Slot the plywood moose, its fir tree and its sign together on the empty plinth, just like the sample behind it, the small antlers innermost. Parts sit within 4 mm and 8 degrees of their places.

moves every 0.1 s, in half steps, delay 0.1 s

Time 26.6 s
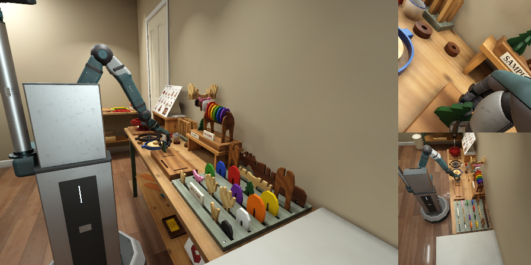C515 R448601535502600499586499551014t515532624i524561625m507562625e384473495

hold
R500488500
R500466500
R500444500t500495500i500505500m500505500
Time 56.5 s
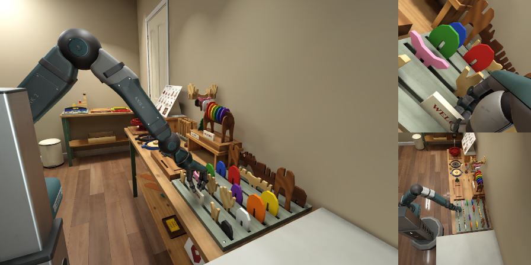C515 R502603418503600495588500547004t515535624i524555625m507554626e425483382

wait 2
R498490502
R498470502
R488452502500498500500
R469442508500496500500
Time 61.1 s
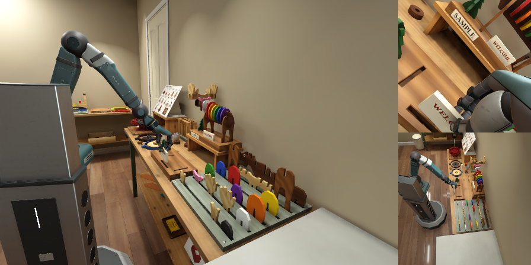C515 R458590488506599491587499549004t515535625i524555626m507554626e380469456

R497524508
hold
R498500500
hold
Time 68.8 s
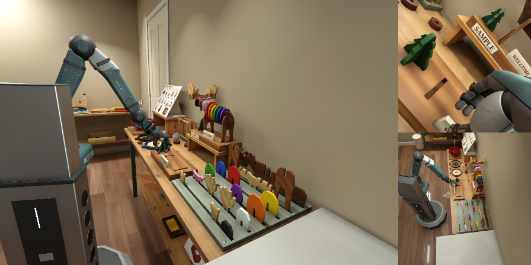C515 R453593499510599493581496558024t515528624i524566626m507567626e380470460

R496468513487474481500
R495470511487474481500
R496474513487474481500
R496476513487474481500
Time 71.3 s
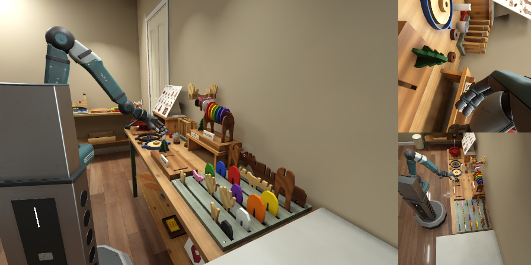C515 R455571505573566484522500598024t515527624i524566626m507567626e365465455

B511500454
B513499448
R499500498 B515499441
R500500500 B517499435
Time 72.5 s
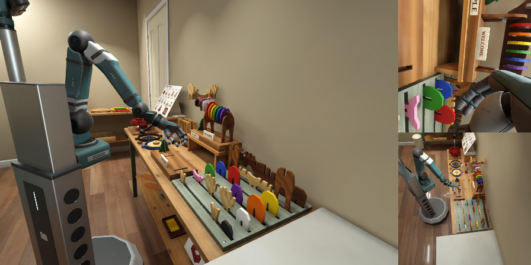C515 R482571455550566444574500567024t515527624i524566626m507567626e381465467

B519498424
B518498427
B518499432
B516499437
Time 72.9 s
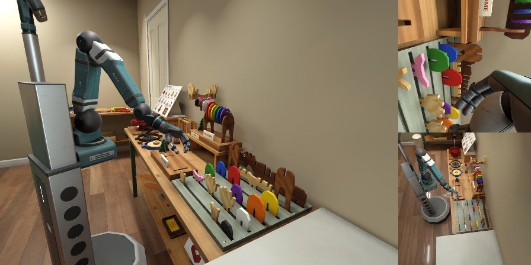C515 R484571434536566434588500548024t515527624i524566626m507567626e388465469

B515499442
B513499448
R500500500 B511499455
B509499463
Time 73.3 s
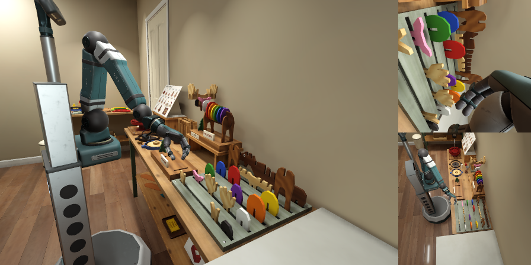C515 R482571418524566429595500532024t515527624i524566626m507567626e393465469

R500500500 B507499472
B505499480
B502499488
R499498502 B501499499
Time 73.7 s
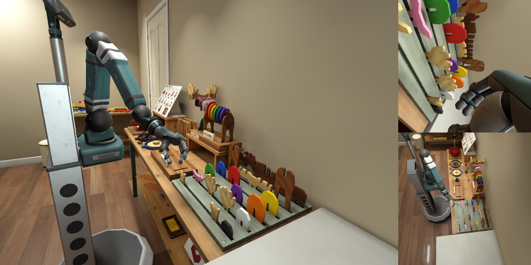C515 R481571411519566427597500525024t515527624i524566626m507567626e395465469

B500499515
B500499533
B500499546
R502500501500500500500 B500499548
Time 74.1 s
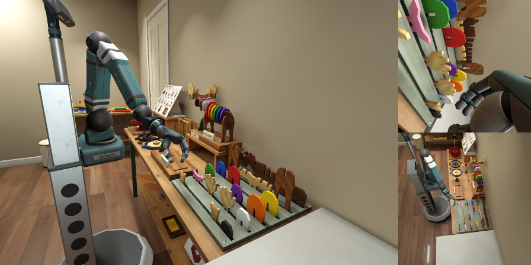C515 R484570419523566429595500531024t515527624i524566626m507567626e394465471

B500499539
R500500500 B500499521
hold
hold
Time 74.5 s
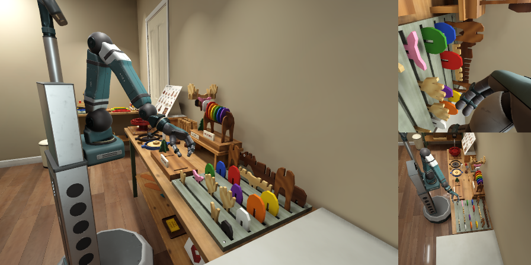C515 R488570430530566431592500540024t515527624i524566626m507567626e394465473

R500500500
hold
hold
R527498495 B500500500
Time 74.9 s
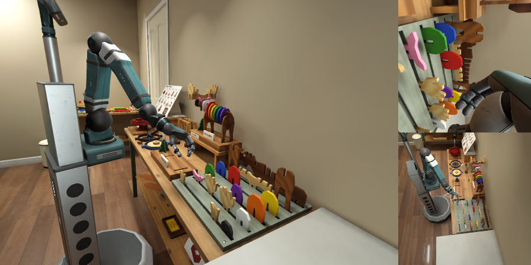C515 R488570430530566431592500540024t515527624i524566626m507567626e394465473

R557494488500498500500
R581494484500496500500
R595492484500496500500
R600490482500496500500
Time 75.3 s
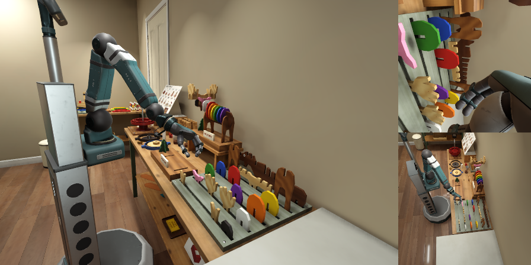C515 R501569427531566432591500541024t515527624i524566626m507567626e405468469

R604490482500496500500
R606490483
R604490484500496500500
R604490484
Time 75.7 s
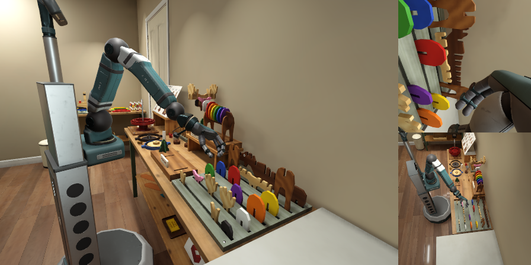C515 R524567422532567433590501544024t515527624i524566626m507567626e420474465

R604490482499496497500
R606490483
R606490483
R604490484500498500500
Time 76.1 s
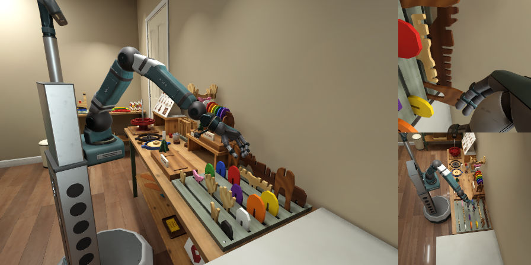C515 R547565418534566433589500545024t515527624i524566626m507567626e434485461

R605490485
R605490485499498497500
R604490484499498497500
R592490485
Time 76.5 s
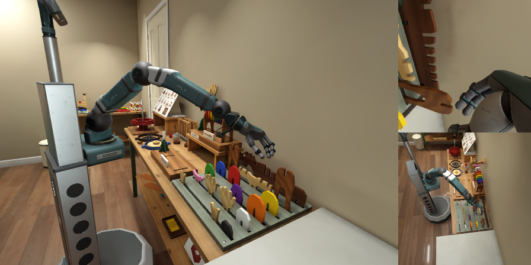C515 R570563414535567434588500547024t515527624i524566626m507567626e449501457

R575492488498498499500
R543496494
R513498500
hold
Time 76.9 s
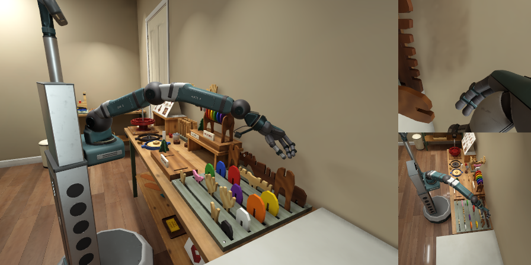C515 R583562412535566434588501548024t515527624i524566626m507567626e456515455

hold
R501522498
R500542496498500499500
R500558496496500498500
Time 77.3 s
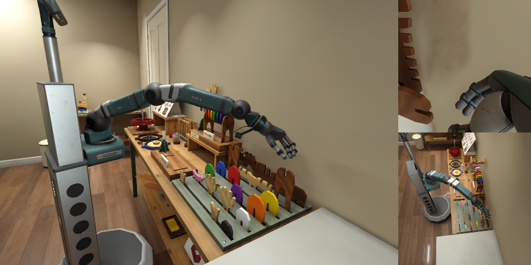C515 R583565411536566434588500548024t515527624i524566626m507567626e456516455

R501566498
R501568498
R500562500
R500548500
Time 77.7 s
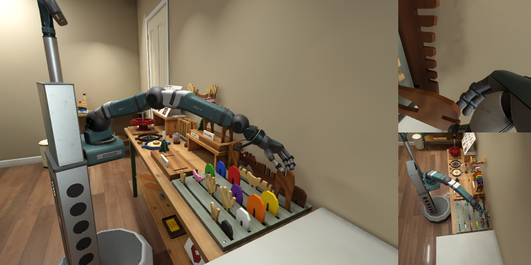C515 R583579411536565433588500548024t515527624i524566626m507567626e458521455

R499536502500500500500
R499518502
R499506502
R500500500
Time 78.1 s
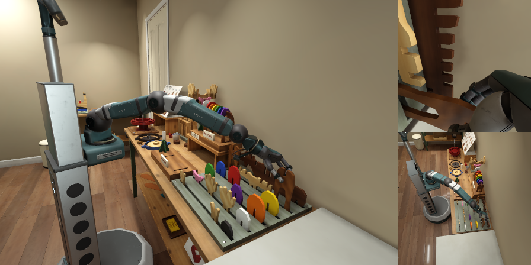C515 R583585411536565433588500548024t515527624i524566626m507567626e459523454

hold
Rt500505500i500494500m500494500
hold
Rt500505500i500494500m500494500
Rt500504500i500494500m500494500
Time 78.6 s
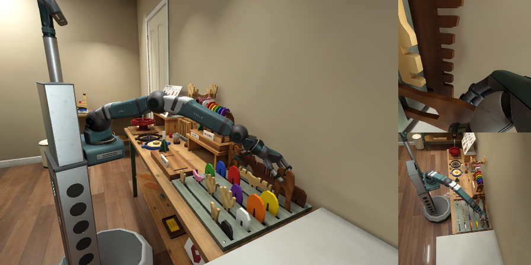C515 R583585411536565433588500548015t515531624i524561626m507562626e459523454

Rt500504500i500494500m500494500
Rt500504500i500494500m500494500
Rt500505500i500493499m500494499
Rt500503499i499498499m500498499
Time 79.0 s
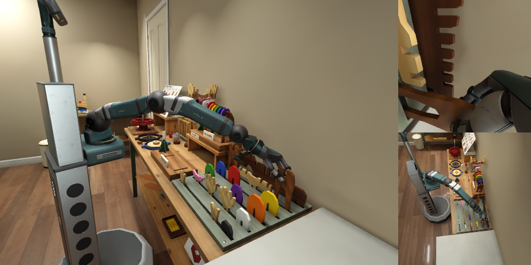C515 R583585411536565433588500548006t515534625i524555626m507555626e459523454

Rt501508497i499497498m499498498
Rt501512496i498496498m499496498
Rm499495497
Ri499494498
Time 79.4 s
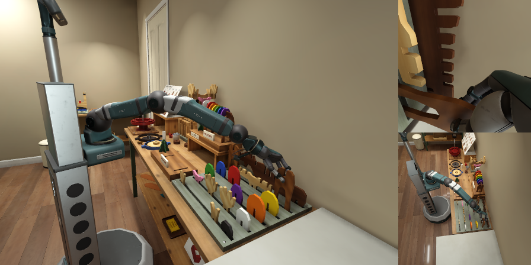C515 R583586411536565433588500548005t515535624i524555626m506555626e459523454

hold
hold
hold
hold
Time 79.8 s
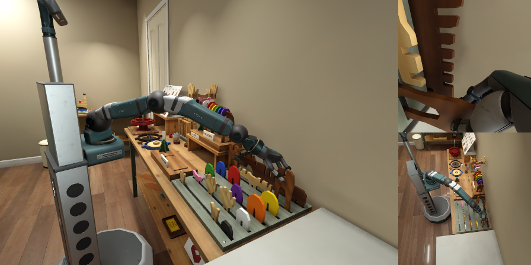C515 R583586411536565433588500548005t515535624i524555626m506555625e459523454

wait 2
R500496500
R500482500
R500464500
R497444496
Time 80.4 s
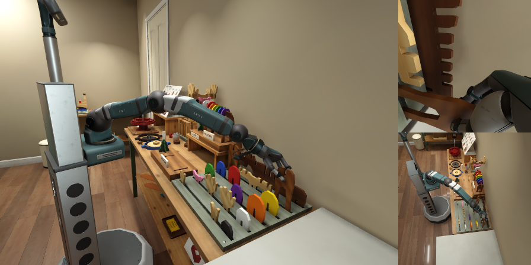C515 R583583411536565433588500548005t515535624i524555626m506555625e458521454

R497428492
R491420482500502500500
R481416475500504500500
R461422479500504500500
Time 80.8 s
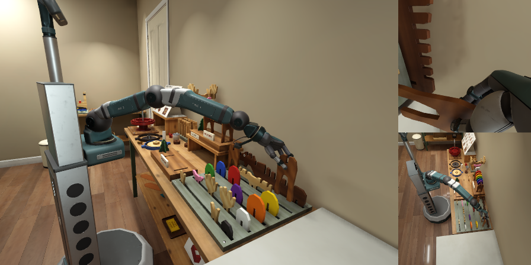C515 R582567408535565432588500547005t515535624i524555626m506555625e455514454

R442430487500504500500
R427440494500504500500
R421448497502504501500
R420452501502504501500
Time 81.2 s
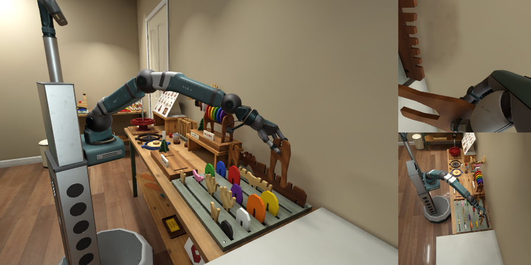C515 R568553406534564431590500544005t515535624i524555626m506555625e443494456

R420456505500504500500
R428462505
R441472502501504503500
R467486499
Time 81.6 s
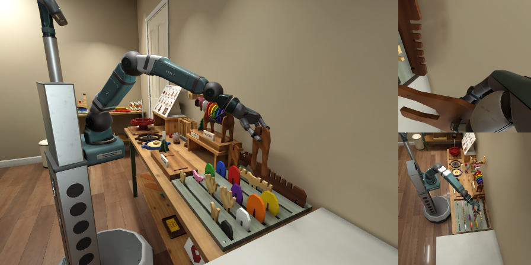C515 R552544407532564430591500542005t515535624i524555626m506555625e430482459

R489496499
R500500500500500500500
hold
hold
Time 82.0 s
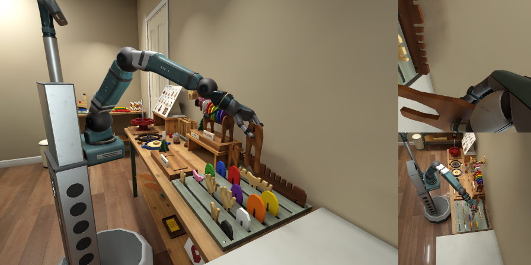C515 R549543407531565431591500541005t515535624i524555626m506555625e428481460

hold
B497500504
Rt500511497i498494498m500496499 B492500512
B487500520
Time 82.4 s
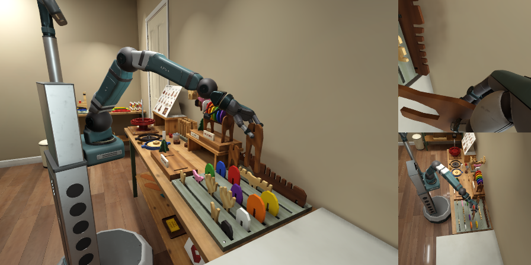C515 R549543409532565431590500543005t515535624i524555626m506555625e428481459

B482500528
B476499536
R499498502 B471499544
B466499549
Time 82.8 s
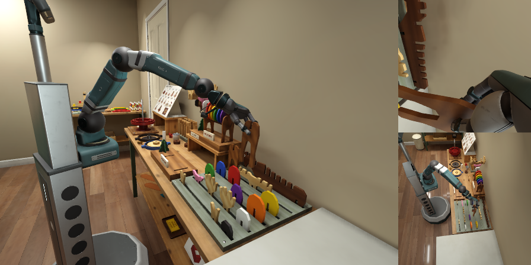C515 R548543422540565435585500552005t515536624i523555626m506556626e421481459

B463498555
B459498563
R500500503 B456497567
B453497571
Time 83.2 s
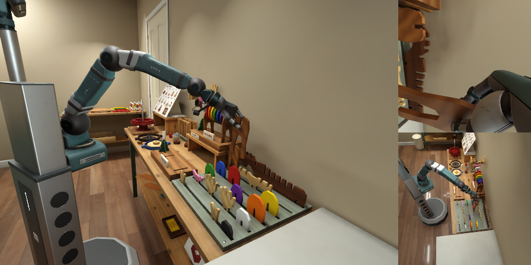C515 R541543442551565444574500567004t515536624i523555626m506556626e410481455

B450497575
B448496577
B447496580
Rt502511496m500494497 B447496581
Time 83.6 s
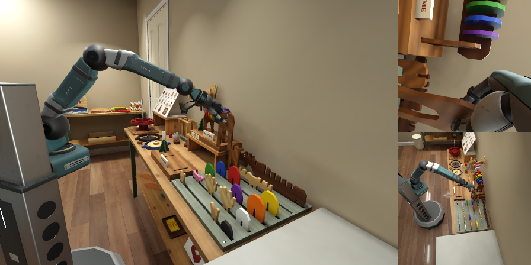C515 R528543466563565458556500583004t515536624i523555626m506556626e398481447

B447496580
B446496581
B448496579
B449496577
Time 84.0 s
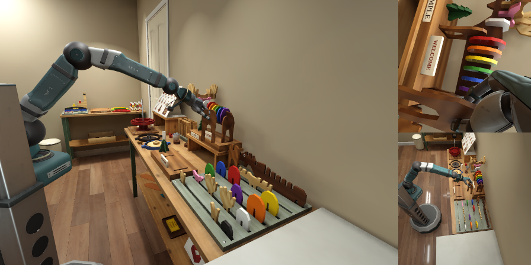C515 R509543487572565474534500594004t515536624i523555626m507555626e387481436

B452496573
B454496568
B457497564
B461497557
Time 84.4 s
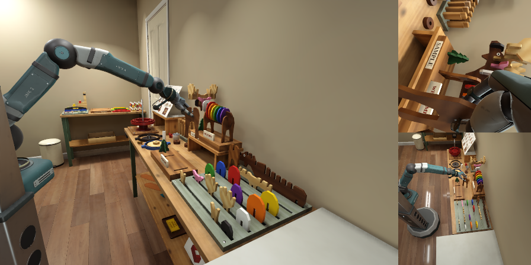C515 R488543501575565491512500599004t515536624i523555626m507555626e380481425

B465497552
R500500502 B469498546
B474498537
B478498531
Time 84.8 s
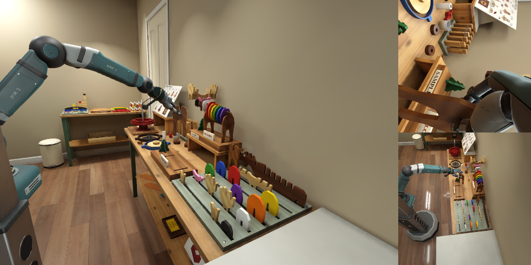C515 R472543507576565502498500600004t515536624i523555626m507555626e377481416

R500500500 B484499523
B490499514
R502500500 B495499508
B496499505
